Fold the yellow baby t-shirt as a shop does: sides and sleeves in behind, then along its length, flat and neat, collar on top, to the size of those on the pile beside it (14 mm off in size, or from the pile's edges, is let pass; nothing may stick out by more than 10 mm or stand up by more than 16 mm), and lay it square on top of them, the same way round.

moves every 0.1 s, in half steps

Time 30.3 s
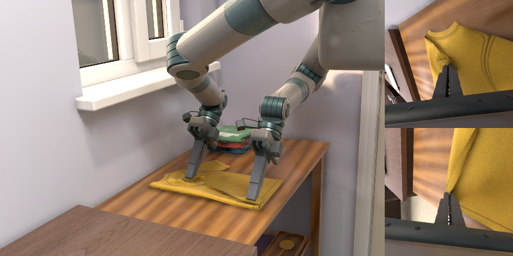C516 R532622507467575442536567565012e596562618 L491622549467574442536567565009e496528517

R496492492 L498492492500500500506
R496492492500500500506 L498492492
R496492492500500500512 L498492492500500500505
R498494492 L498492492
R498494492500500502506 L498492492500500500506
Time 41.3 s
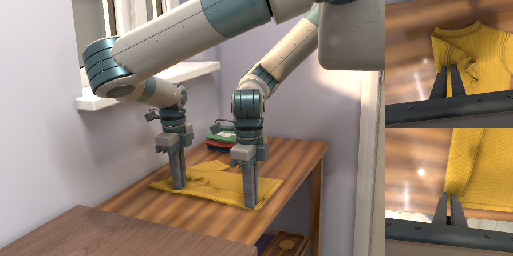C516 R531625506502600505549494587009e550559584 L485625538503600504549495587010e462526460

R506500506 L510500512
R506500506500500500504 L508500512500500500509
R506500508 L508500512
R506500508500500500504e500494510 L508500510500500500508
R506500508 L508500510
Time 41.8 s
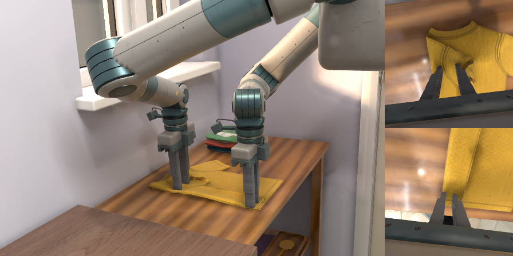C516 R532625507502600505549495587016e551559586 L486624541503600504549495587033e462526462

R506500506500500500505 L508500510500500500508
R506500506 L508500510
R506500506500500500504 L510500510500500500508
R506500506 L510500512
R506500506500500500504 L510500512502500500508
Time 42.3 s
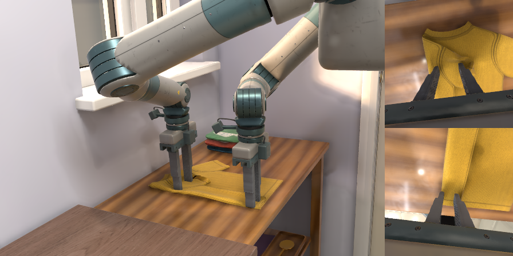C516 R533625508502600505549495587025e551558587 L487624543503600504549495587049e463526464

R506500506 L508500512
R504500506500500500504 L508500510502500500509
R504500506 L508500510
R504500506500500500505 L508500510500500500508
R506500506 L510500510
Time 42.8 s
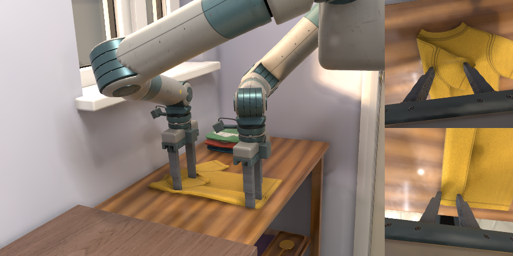C516 R533625509502600505549495587037e552558588 L488624545503600505549494587074e463527466

R506500506500500500504 L510500510500502500508
R506500506 L510500512
R504498506500500500504 L508500512500500500508
R504498504 L508500512
R504498504500500500504 L508500510502500500508
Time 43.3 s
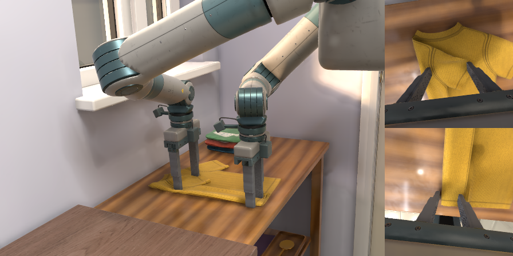C516 R534625511502600505549495587045e552558589 L490624547503600504549495587090e464527469

R506498504 L508500510
R506498506500500500504 L508500510502500500508
R506498506 L510500512
R504500506500500500505 L510500510500500500508
L508500508
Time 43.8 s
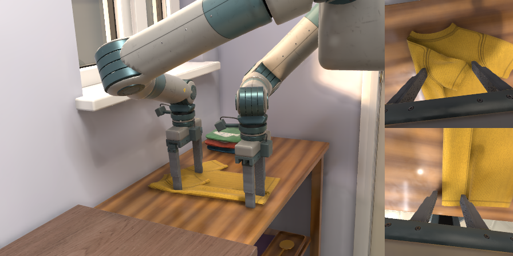C516 R535625512503600505549495587058e553558591 L491624550503600504549495587114e465527471

hold
R502498500
hold
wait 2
R502500500498500502500
R502498500494500504500
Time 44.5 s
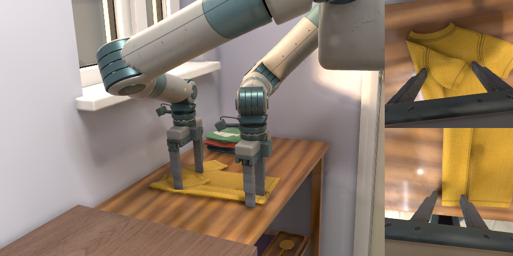C516 R535625512502600504549495587058e553558591 L491624550503600504549495587114e465527472

R502498500492500506500
R502498500490500508500
R502498500488500508500
R502500500490500506500
R502500500492500504500
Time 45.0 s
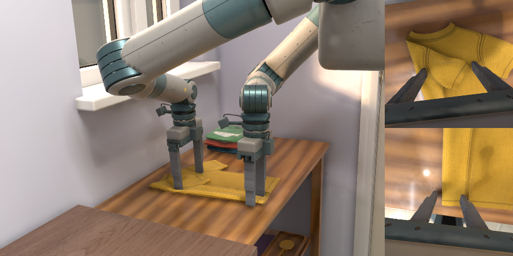C516 R535624512498600498549503587058e557559596 L491624550503600504549495587114e465527472

R500500496
R500500494
R498500490
R496500488
R494500486
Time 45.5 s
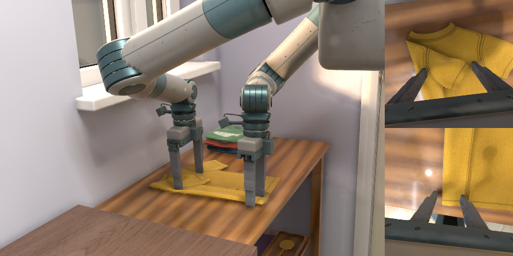C516 R535624511497600496549505587058e557559595 L491624550503600504549495587114e465527472

R492500484
R493500482e484498486
R491500480e484498484
R493500482e486498486
R492500484
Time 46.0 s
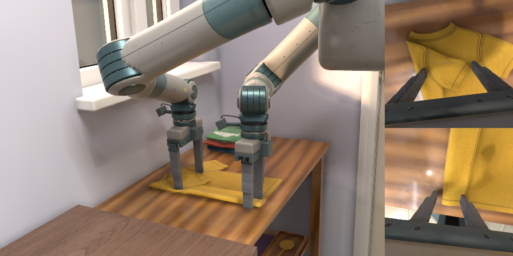C516 R533624508497600496549505587058e555559592 L491624550502600504549495587114e465527472

R494500488
R496500492
hold
hold
hold
R502496498 L502496500
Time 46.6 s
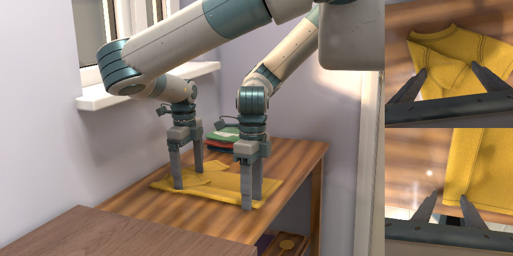C516 R532624506497600496549505587058e554559591 L491624550503600504549495587114e465527472

R502492500 L502492500
R502486500 L502486500
R502482500502500500500 L502482500
R502480500 L502478502500500502500
R502478500 L502478502
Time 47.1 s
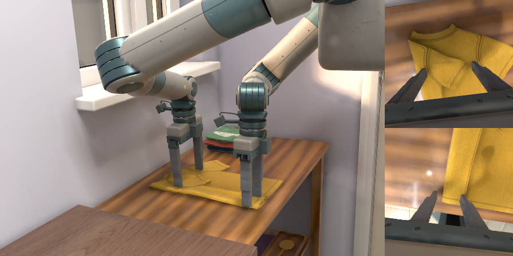C516 R532622506497600496549505587058e553558590 L491622550503600504549495587114e465526471

R502478502 L504478502498500502500
R504476506502500498497 L504478504498500500494
R510476514 L510478512498500500500
R517476526504500498497 L515476522496500502484
R527478543504500498500 L525476541
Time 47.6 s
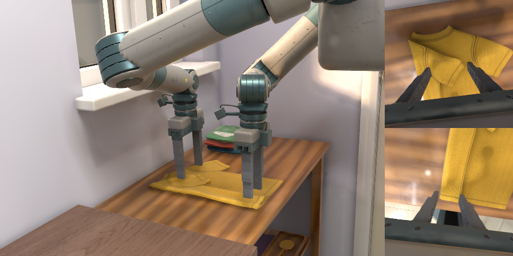C516 R533617508498600498549503587052e552557592 L492618552502600503549497587092e464524474

R536478559504500498495e519480553 L534476557496500504483
R544480571504500498500 L540480569
R546482579504500498496 L544482573496500502489
R544488575 L542488569
R540494567502500498496 L538492563498500502491
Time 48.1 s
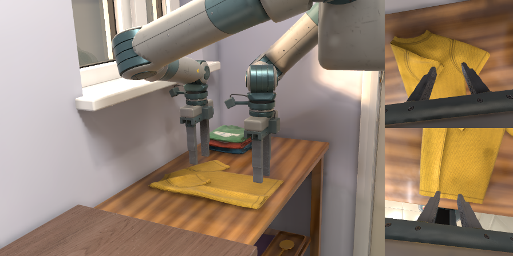C516 R541614522499600500549500587043e558553604 L500614565500600500549500587064e470523489

R536500559 L536498557
R533504553500500498497 L533502553502500500492
R531506549e541482551 L531506549
R529508545500500500497e539482547 L529508545502500500494
R525510541 L527510543
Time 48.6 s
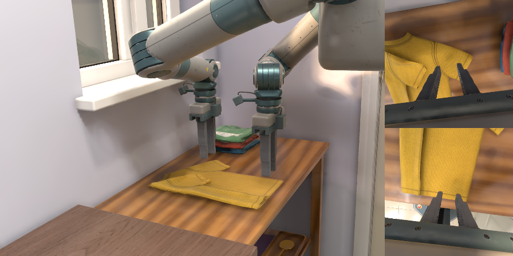C516 R548615535500600500549500587033e568550615 L507615578500600500549500587041e478524500

R523512537 L523510539500500500496
R519514533 L521512535
R517514526502500500497 L519512529502500500497
R515512522 L515512522
R511510518 L513510518
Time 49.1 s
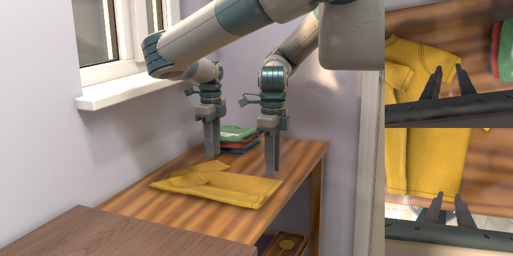C516 R551617541499600500549500587030e575549621 L511617584500600500549500587034e484526507

R508506510500500500500 L508506510
hold
R502500500
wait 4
R500498496 L500498496
hold
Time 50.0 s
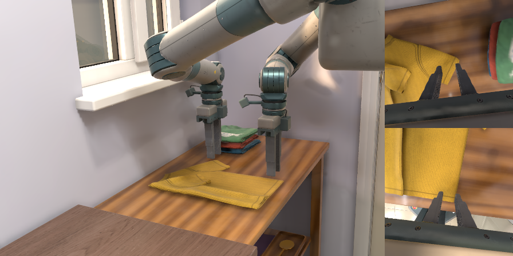C516 R552618542499600500549500587030e577549623 L512618586500600500549500587034e485526508

hold
hold
hold
R500502498 L502502500
R502506500500500500497 L502506502500500500496
R502512502 L504510504
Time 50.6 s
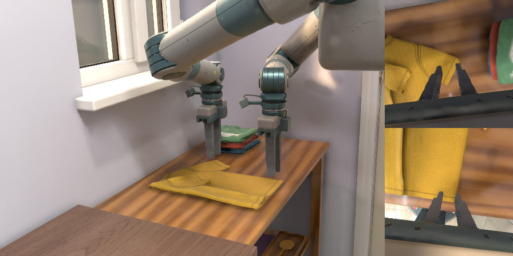C516 R552619542500600500549500587028e577549622 L512619586500600500549500587030e486527508

R504514504500500500497 L504514506
R504516502 L504516506
R502518500 L502518504
R502518498 L502516502
R502518498 L502516500
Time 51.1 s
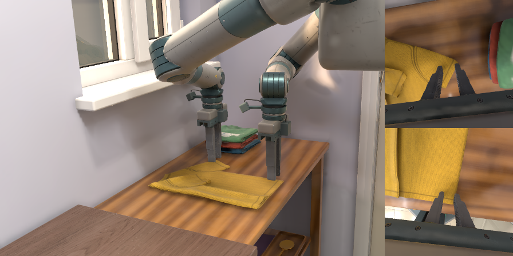C516 R552622543500600500549500587025e579550623 L512622587500600500549500587030e488529510

R502516498 L502514498
R502514498 L502512498
R500510498 L502510498
R500508498 L500506498
L500504498500500500497
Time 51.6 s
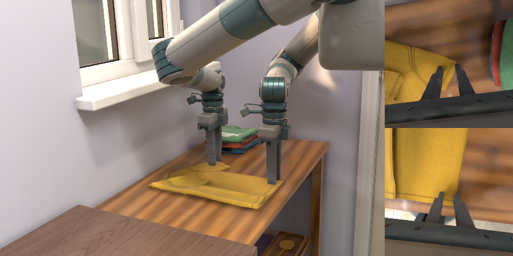C516 R553625543500600500549500587025e580551622 L512625587500600500549500587030e489530510

hold
hold
hold
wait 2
L500502496
R500502496500500500497 L500502496500500500497
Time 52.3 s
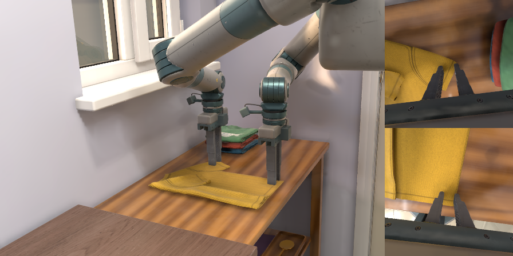C516 R553625543499600500549500587025e580551622 L512625587500600500549500587027e490530510

R498502494 L498502494
R498502494502500500496 L496502492500500500496
R496500492e486496496 L496502490
R496500492502500500496 L496502490500500500496
L496502490
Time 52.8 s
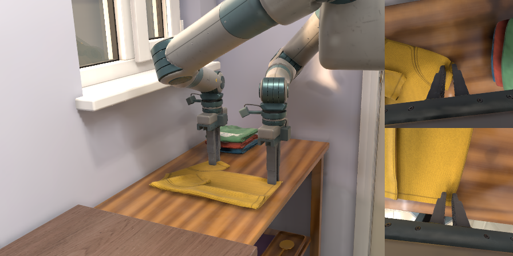C516 R552625542499600500549500587014e579551622 L512625587500600500549500587017e489530509

R498502494500500500497 L496502490500500500496
R498502494 L496502490
R498502494500500500497 L496502490500500500497
R498502492
R498502492 L496502490
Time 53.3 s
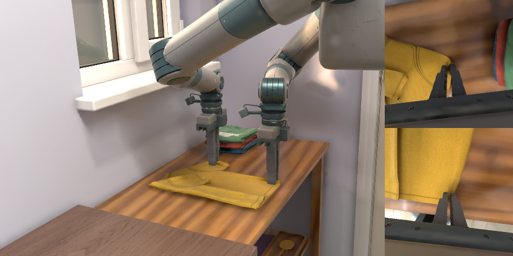C516 R551625541499600500549500587007e578551621 L511625586500600500549500587010e488530508

hold
hold
hold
R500502496500500500497 L498502496500500500497
hold
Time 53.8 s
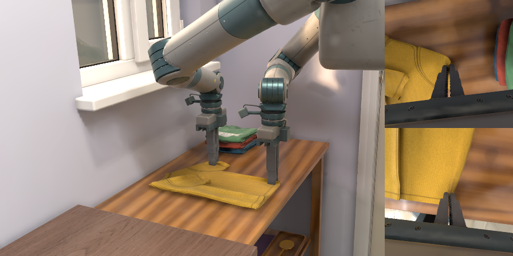C516 R551625541499600500549500587004e577551620 L511625585500600500549500587005e487530508

R500502498500500500503
hold
L500502496500500502495
hold
hold
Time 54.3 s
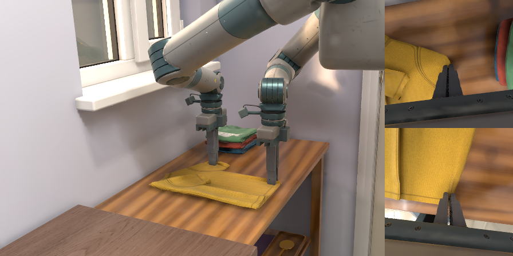C516 R551625541499600500549500587005e577551621 L511625585500600500550500587002e487530508

hold
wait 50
R500498498 L500492496
R500494498 L500484496
R500492498 L498476496
R500490496502500498500 L498472496502498498500
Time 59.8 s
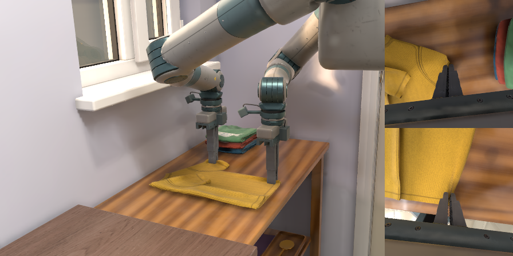C516 R551625541499600500549500587005e577551621 L511624585500600500550500587002e487529508

R500490496 L498472494
R500490494504500498500 L498472492502500498500
R500490496504500498500 L496470488504500498500
R500490496506500498500 L494468486504500496500
R500490496506500496500 L494468484506500496500
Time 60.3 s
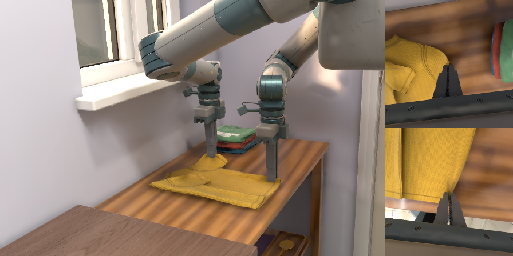C516 R551623541501600502549498587005e575551619 L510618584501600502549497587002e482526505

R500492494508500496500 L492466484506500494500
R498492492508500494500 L491468480508500494500
R498490492510500494500 L491466478510500494500
R496490492510500494500 L489468474512500494500
R496490490512500494500 L487468472512500492500
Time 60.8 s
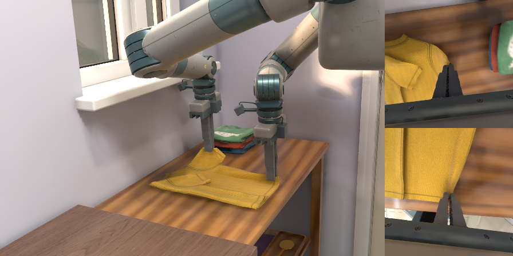C516 R550621539505599509549490587005e570552615 L508611579505599509549489587002e476523497

R496492490512500492500e455496471 L485470470512500492500
R496492488514500492500e445490468 L483472466514500490500
R496492490516500490500e439484466 L481474463516500490500
R496492488516500490500e441484462 L479478459516500490500
R494492488516500490500e441482460 L479480459516500490500
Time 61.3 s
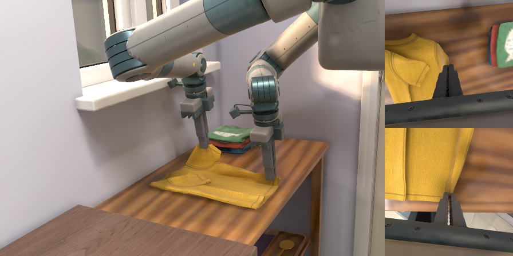C516 R549620538510598519548478585005e559551608 L504606572511597520548477585002e467523483

R496494488516500490500e441482458 L479482457516500490500
R494496488518500491500e441482454 L479486457518500489500
R496496488518500491500e443482452 L477490455518500489500
R494496488518500491495e447482450 L477494455520500489500
R494496488518500491500e449482451 L479498455520500489500
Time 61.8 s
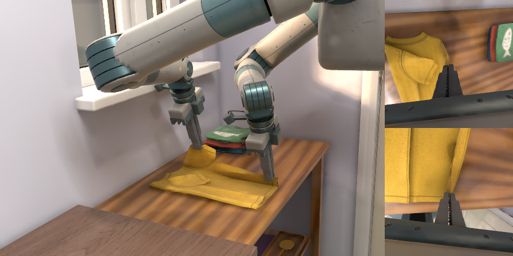C516 R548619535517594531546465582003e547547598 L499603564518593532546463581002e462524465

R496498488518500491500e453484451 L479502455518500489500
R496498488518500491500e455482451 L479504457518500491500
R496500490516500490500e457482451 L479508459518500491500
R494500490516502490500e459480453 L479510461518500491500
R496502490516500490500e463484453 L481514461516500490500
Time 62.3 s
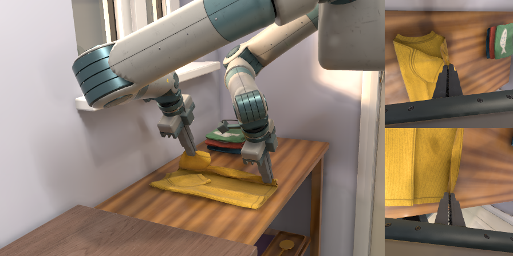C516 R547619533523588542543452576003e538544588 L494605555525586544542450575002e461528446

R496502490514500490500e467482455 L483516464516500490500
R498502492514500492500e469482457 L485518468514500492500
R498502492512500494500e471482459 L487522470514500492500
R500502494512500494500e473482463 L487522476512500492500
R498504494510500494500e477484465 L489524478512500494500
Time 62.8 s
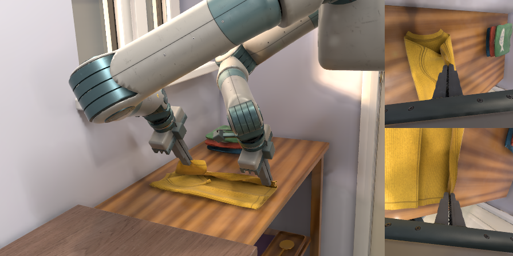C516 R546620531527582550540443572003e532541579 L491609549529581551540441570002e463531433

R498504496510500494500e479484467 L491524480510498494500
R498504496508500494500e481484469 L493524482510498496500
R500504496506500496500e481482473 L494524486508500496500
R502504498506500498500e483482478 L494524488506500498500
R502504498504500498500e489488482 L498524490506500498500
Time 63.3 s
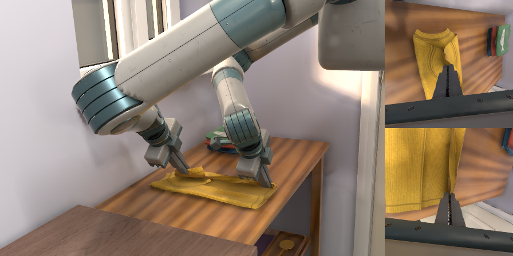C516 R545621530530578555538437568003e528537572 L489615545532576557537435566002e465534427

R502504500504500498500 L498524492504500498500
R502504500 L500522494
R502504500502500498500 L502520496502500498500
R502504500 L502518498
L502516500
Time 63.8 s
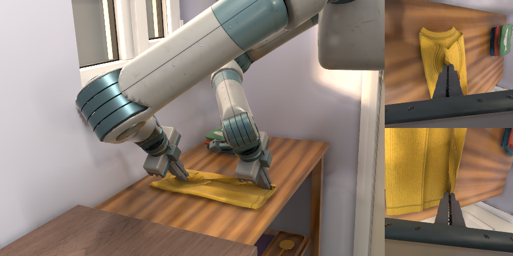C516 R545622530531577556537436567003e527537570 L488619544533574558536433565002e467537426

R502502500 L502510500
hold
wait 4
R504498502 L504498502
L504498504
R504500504
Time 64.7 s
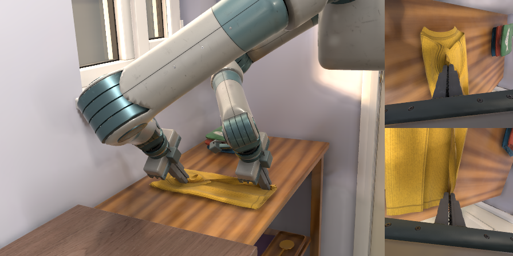C516 R545622530531577556537436567003e527537570 L488621544533574558536433565002e467538426

hold
hold
hold
R504496502 L504496502
R506494504502500500510 L506492506500500500510
R506492508502500500508 L508490508500500500508
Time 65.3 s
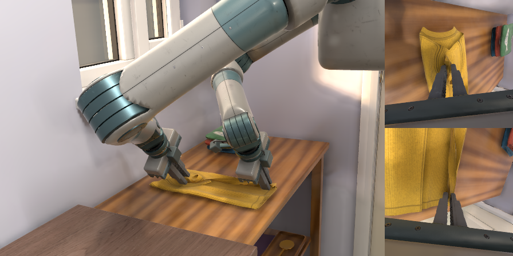C516 R546622531531576556537435567013e527537570 L488620545533574558536433565011e467538427

R508492508500500500512 L508490508500500500506
R508490510 L508490508
R508490508500500500508 L508490508500500500508
R506490508 L508490508
R506492508500500500507 L508490506500500500507
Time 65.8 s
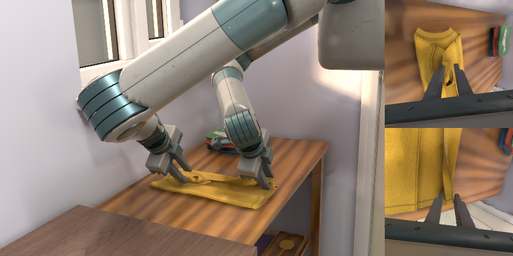C516 R546620532531576557537435567034e527536572 L489618546533574558536433565034e467538428

hold
hold
L504498502
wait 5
R502498500498500502500 L500496498500500502500
R502500498496500504500 L498496494498500502500
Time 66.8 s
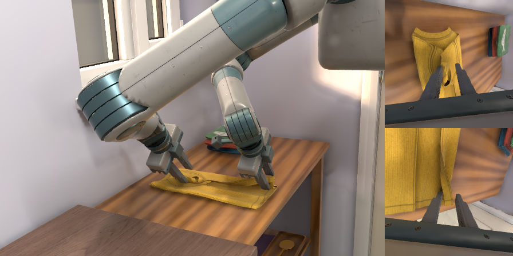C516 R547620533531577556537436567033e527536573 L490618547533574558536433565033e467537428

R500500496494500506500 L496494490496500504500
R500500496492500506500 L496494488
R498500494490500506500 L494494488494500504500
R498500494488500506500 L494494488494500504500
R498500494488500506500 L494492490492500504500
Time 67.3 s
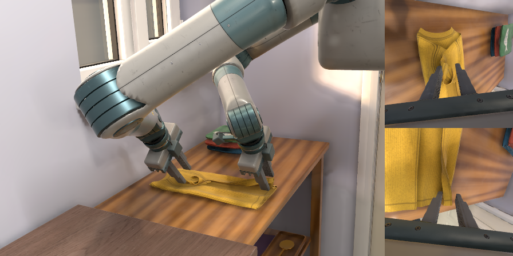C516 R546620532528581552540441570033e528535576 L488617544531577556537436567033e466536427

R498500494486500508500 L496492490492500506500
R498500494486500510500 L498492490490500506500
R498500492484500510500 L498492492488500506500
R498502492484500510500 L498490494488502508500
R496502492484500510500 L500490496486502508496
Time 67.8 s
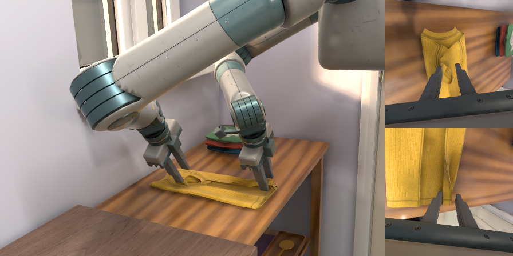C516 R545621530523587543543451576033e529534581 L487616542528582550540442571033e464533428

R496502490482500509500 L504490498484500510500
R496502490482500509500 L504488502482500509496
R496502488480500511500 L506486506480500511500
R496502488480500511500e511492534 L506484510478500513495
R496502488480500511500 L508484514476500515500
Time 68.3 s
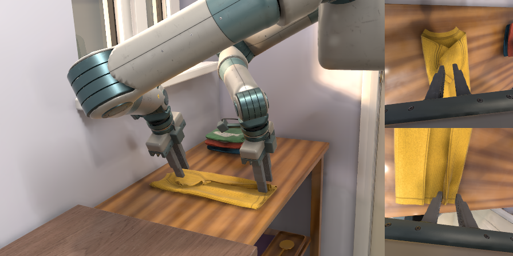C516 R544621528517594531546465582033e532534588 L487614543522589539544455578020e462529436

R494502488480500511500 L510486516474500515495
R494502488480500511500 L511490518472500515500
R494502488478500511500 L511492520472500515495
R494502486478500513500 L513496522474500515500
R494502486478500513500 L515498522474500515497
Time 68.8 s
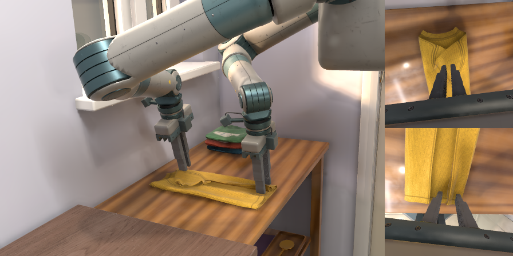C516 R542622525509598516548481586033e536533596 L489612547513597522547475584010e460525453

R494502486476500513500 L517502526476500515500
R494502486476500513500 L519504529476500515495
R494502486478500513500 L519508531478500513500
R492500484480500511500 L519510531478500513500
R491500482484500510500 L517512526480500511500
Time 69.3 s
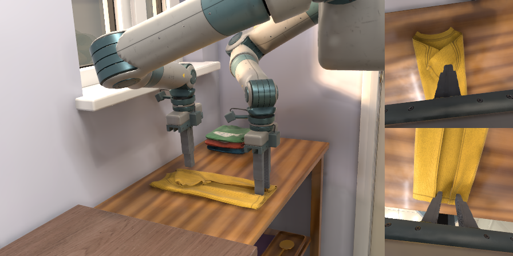C516 R541623522500600500549500587033e542535604 L493613552503600505549494587000e464523472

R491500480488500508500 L515512520484500510500
R491500478490500506500e504500504 L512512514488500508500
R489498476492500506500 L508514510490500508500
R489498478494500504500 L506516506492500506500
R491498478 L506518506492500504500
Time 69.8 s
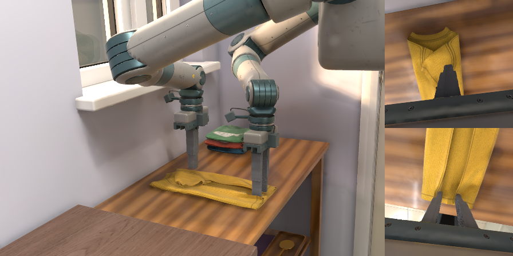C516 R539623519496600493549508587033e544536605 L495616556497600495549505587000e468524484

R493498482496500502500 L504518504
R494498484 L504516502498500502500
R494496488 L502516500
R496492490 L504512500
R496488490502500500500 L502512498
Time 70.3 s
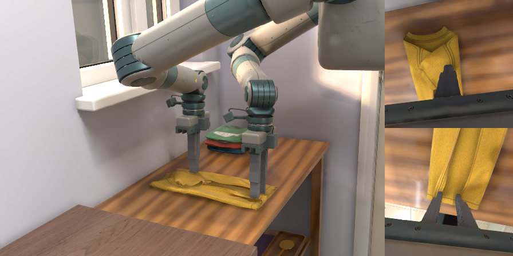C516 R537622515495599491549510587033e543537603 L495620557496600493549508587000e470526486

R498484492 L502510498
R498482494 L500510498
R500482496502500498500 L500508500
R500482496502500498500 L500506500
R500482496504500498500 L502504500
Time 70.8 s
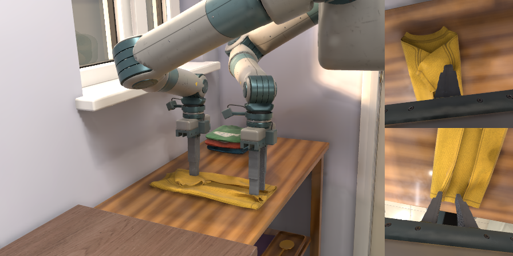C516 R536619514495600492549509587033e541535602 L495623557496600493549508587000e471527486

R500484496 L502504498
R500486496
hold
hold
R502498500
